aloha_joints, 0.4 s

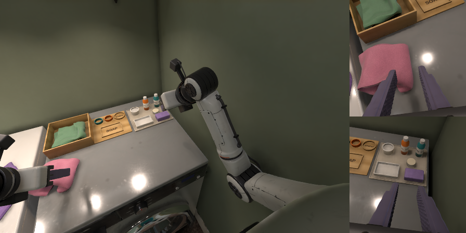R joints 32 13 -10 119 11 -104 15, 576 -232 183, 71 1 -71, 1 -100 0, 36. L joints 94 55 -109 120 -128 55 -116, 525 186 90, 55 -16 -82, -28 -96 0, 42. Torso joints 396. Head -27 40. Camera 146 -38 525, 68 -35 -64, -46 -89 0
[1.648, 0.954, -1.904, 2.095, -2.232, 0.965, -2.031, 0.33, 0.563, 0.226, -0.168, 2.079, 0.193, -1.811, 0.254, 0.28, 0.396, -0.473, 0.698]

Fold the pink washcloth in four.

[1.633, 0.944, -1.907, 2.075, -2.241, 0.949, -2.039, 0.33, 0.563, 0.225, -0.169, 2.078, 0.192, -1.811, 0.255, 0.28, 0.396, -0.471, 0.696]
